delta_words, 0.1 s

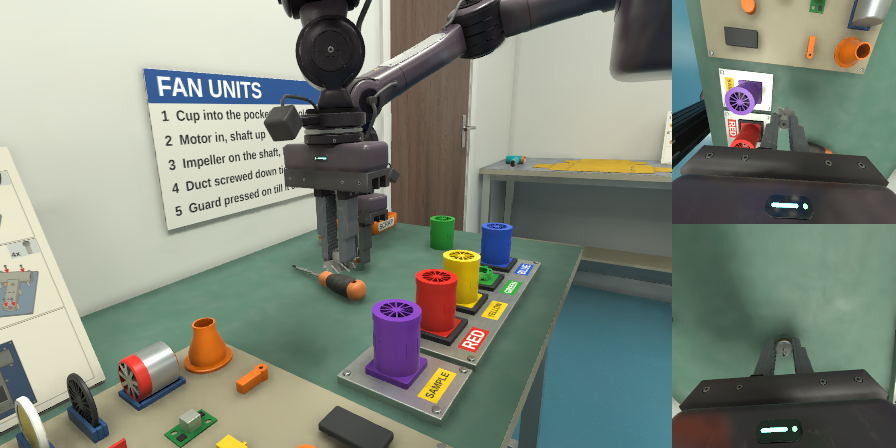R 34 252 722, 0 100 0, 66 0 -75, 22. L -3 144 437, 0 100 0, -81 0 58, 14. Base. Camera 281, -1 25 97, 100 4 0

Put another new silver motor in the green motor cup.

R up 4 close 9 L right 0 close 7 B500500500
